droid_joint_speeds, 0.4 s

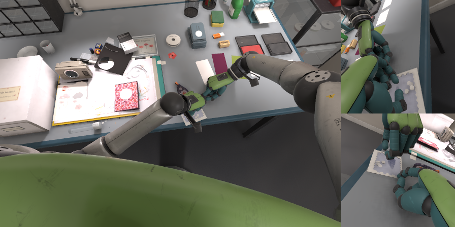R joints 68 8 -128 31 -16 75 74, 508 -80 -11, -33 4 -94, -32 94 15, 0, tips 32 78 94, 29 110 121, 6 40 64, -10 38 59, -22 37 55. L joints 6 13 -41 108 9 -66 7, 415 -15 22, 3 -1 -100, -79 62 -3, 4, tips 17 -33 106, 18 -61 107, 7 -44 74, -10 -40 66, -21 -39 60. Camera 107 14 681, 39 9 -92, 23 -97 0

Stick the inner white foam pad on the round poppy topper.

[-0.04, -0.03, 0.00, -0.09, 0.00, 0.03, -0.02, 1.00, 0.000, 0.000, 0.000, 0.000, 0.000, 0.000, 0.000, 0.000, 0.000, 0.000, 0.000, 0.000, 0.000, 0.000, 0.000, 0.00, 0.00, 0.00, 0.00, 0.00, 0.00, 0.00, 0.96, 0.000, 0.000, 0.000, 0.000, 0.000, 0.000, 0.000, 0.000, 0.000, 0.000, 0.000, 0.000, 0.000, 0.000, 0.000]
